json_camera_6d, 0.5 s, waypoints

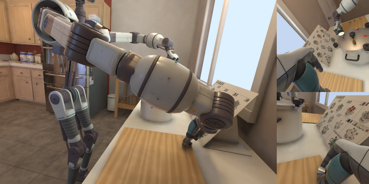R 214 209 569, -34 82 46, 70 -11 70, 11, tips 22 35 153, 23 80 155, 8 54 93. L 270 -181 1104, -9 97 23, -45 -25 86, 37, tips 21 -19 154, 21 -97 155, 9 -55 93. Base. Camera 1213, 8 -97 -24
{"right": {"position": [0.214, 0.209, 0.569], "rotation": [-0.626, -0.562, 0.540, 0.703, -0.108, 0.703], "gripper": 0.011, "thumb": [0.022, 0.035, 0.153], "index": [0.023, 0.080, 0.155], "middle": [0.008, 0.054, 0.093]}, "left": {"position": [0.270, -0.181, 1.104], "rotation": [-0.889, 0.031, -0.458, -0.450, -0.247, 0.858], "gripper": 0.037, "thumb": [0.021, -0.019, 0.154], "index": [0.021, -0.097, 0.155], "middle": [0.009, -0.055, 0.093]}, "base": [0.000, 0.000, 0.000]}

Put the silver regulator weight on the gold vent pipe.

{"right": {"position": [0.214, 0.208, 0.569], "rotation": [-0.621, -0.563, 0.546, 0.709, -0.105, 0.697], "gripper": 0.000, "thumb": [0.022, 0.050, 0.149], "index": [0.025, 0.066, 0.151], "middle": [0.008, 0.053, 0.089]}, "left": {"position": [0.269, -0.182, 1.103], "rotation": [-0.895, 0.033, -0.444, -0.438, -0.243, 0.866], "gripper": 0.036, "thumb": [0.021, -0.019, 0.154], "index": [0.021, -0.096, 0.155], "middle": [0.009, -0.054, 0.093]}, "base": [0.000, 0.000, 0.000]}
